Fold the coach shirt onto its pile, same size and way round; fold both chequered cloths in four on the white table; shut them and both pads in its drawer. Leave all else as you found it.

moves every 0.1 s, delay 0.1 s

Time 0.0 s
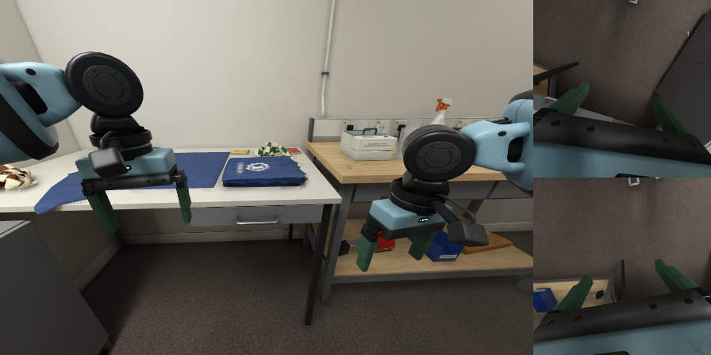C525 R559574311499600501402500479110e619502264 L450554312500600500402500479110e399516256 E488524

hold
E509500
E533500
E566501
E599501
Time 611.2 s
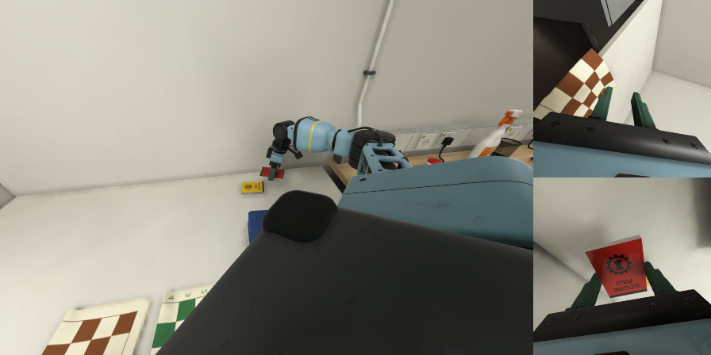C538 R503625411479598503485500401073e564563354 L399613242428550548459414529034e394580152 E445538

R461504494501488500500
R467503495501489500500
R476502497500492501500
R483502498500495501500
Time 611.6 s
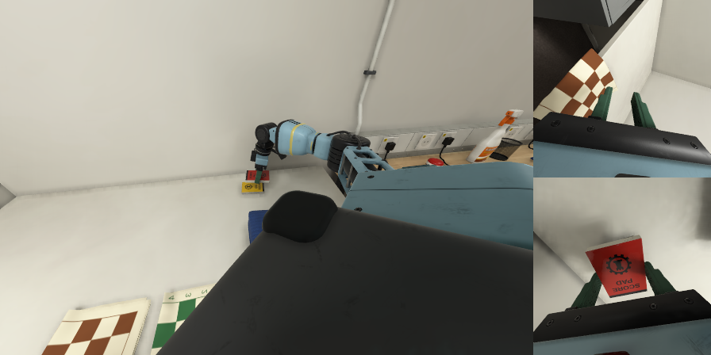C538 R487627409479598499502500400073e553565356 L399612242428550548459414529034e394580152 E445538

R491501499500497500500
hold
hold
R501500500
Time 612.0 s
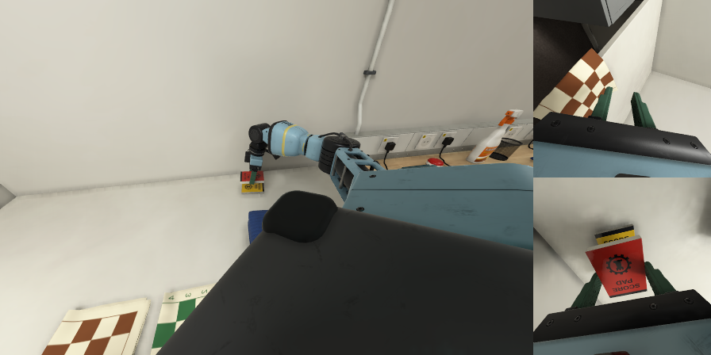C538 R484627409479598498506500400073e550566356 L399612242428550548459414529034e394580152 E445538

hold
hold
R500503500
R500506500
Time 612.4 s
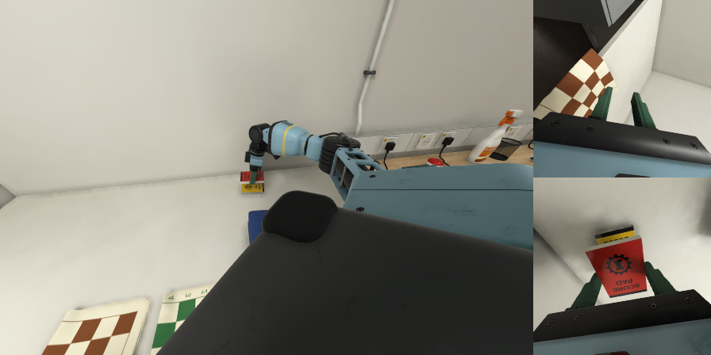C538 R484628409479598499506500400073e550566356 L399612242428550548459414529034e394580152 E445538

R500511500
R500513500
R500514500
R500513500
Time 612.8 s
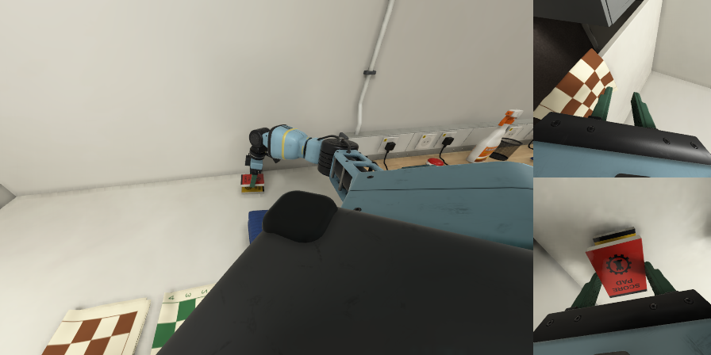C538 R484633409479598499506500400073e550568356 L399612242428550548459414529034e394580152 E445538

R500512500
R500508500
R500504500
hold
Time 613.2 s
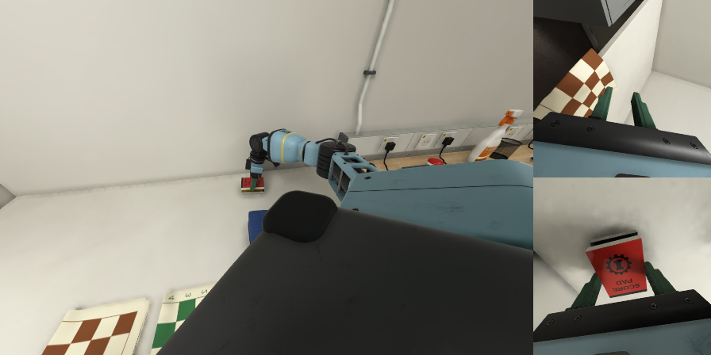C538 R484637409479598499506500400073e549570356 L399612242428550548459414529034e394580152 E445538

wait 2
R500500501
R500501501
R500503500
R500503499
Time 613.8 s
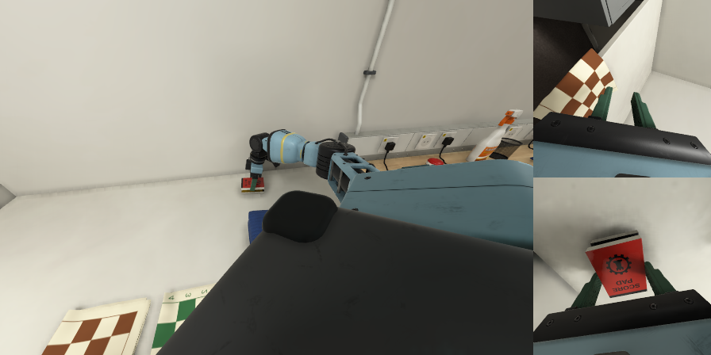C538 R484637409479598499506500400073e548570356 L399612242428550548459414529034e394580152 E445538

R500503500
R500503500
R500503500
R500503500
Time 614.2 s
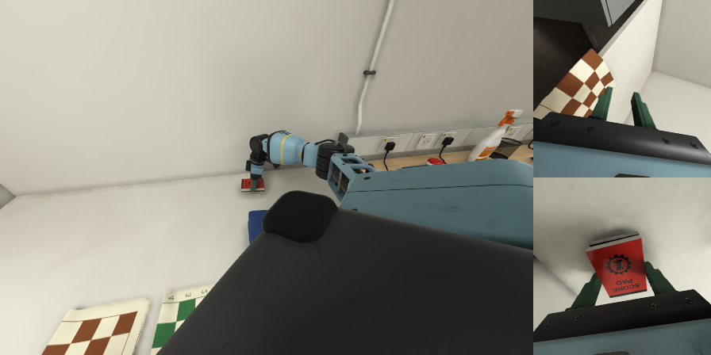C538 R484639409479598499506500400073e548571356 L399612242428550548459414529034e394580152 E445538

R500503500
R500503500
R500502500500501499500
R500500500500500500500
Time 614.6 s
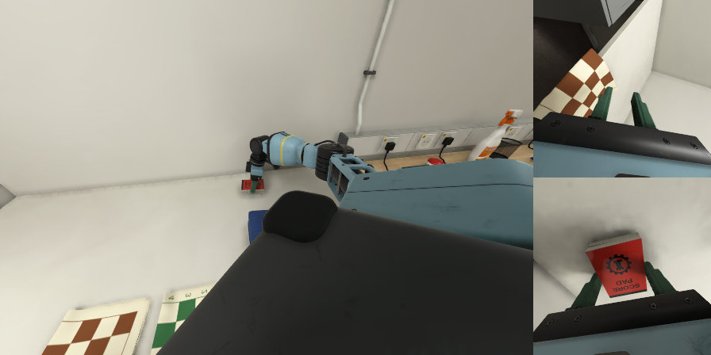C538 R484640409479598499506500400073e548571355 L399612242428550548459414529034e394580152 E445538

hold
hold
hold
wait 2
R500500500500500500510
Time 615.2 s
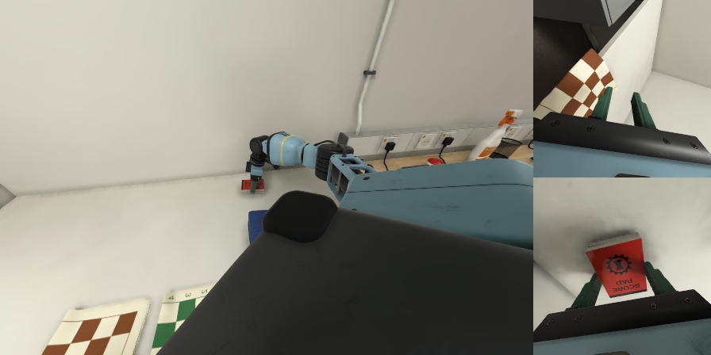C538 R484640409479598499506500400073e548571355 L399612242428550548459414529034e394580152 E445538

R500500500500501500507
hold
hold
R500500500500500500508
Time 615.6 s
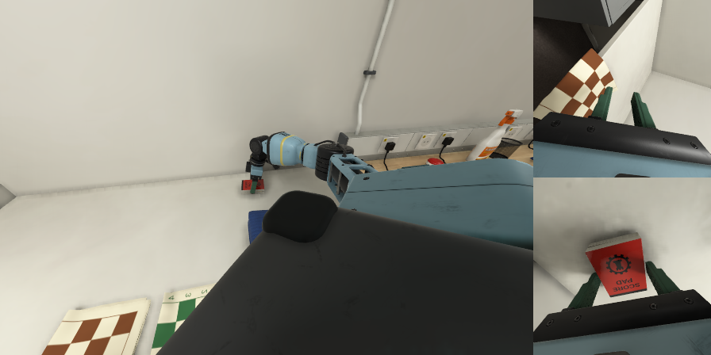C538 R484640409479598499505500400080e548571355 L399612242428550548459414529034e394580152 E445538

hold
hold
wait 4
R499502500
R499503500
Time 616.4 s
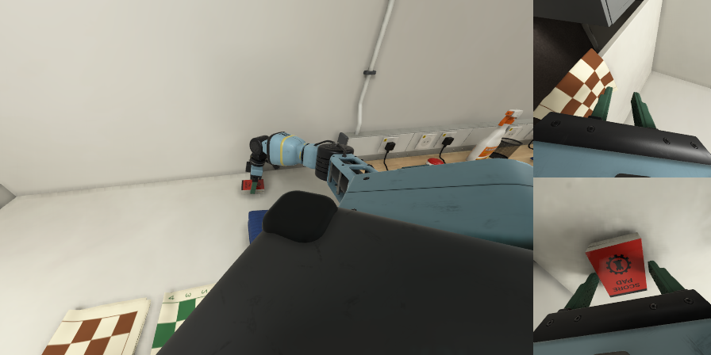C538 R484640409479598499505500400088e548571355 L399612242428550548459414529034e394580152 E445538

R500504500
R501503500
R500503500500499500500
R500503500
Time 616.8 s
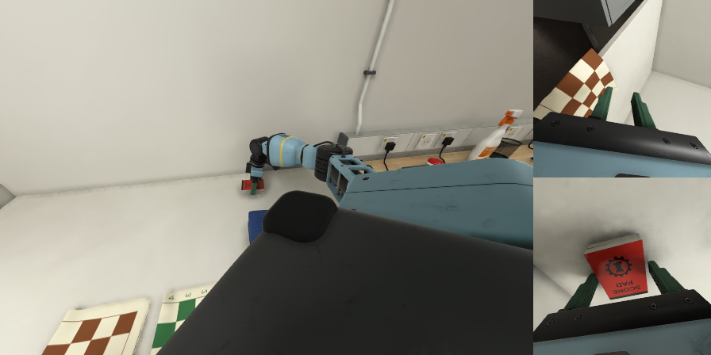C538 R484641409479598499505500400088e547572355 L399612242428550548459414529034e394580152 E445538

R500504500
R500503500
R500503500
R500503500
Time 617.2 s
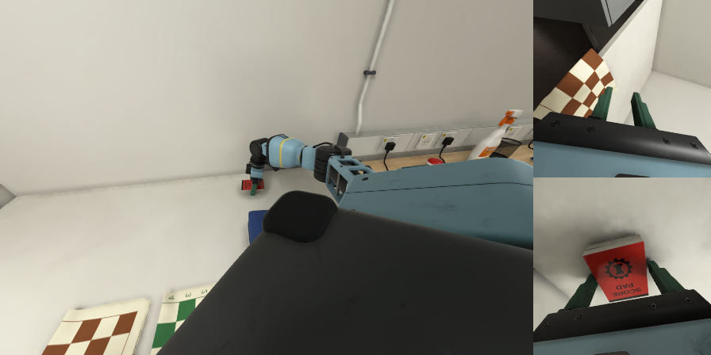C538 R484643409479598498506500400088e547572355 L399612242428550548459414529034e394580152 E445538

R500504500
R500503500
R500500500
hold
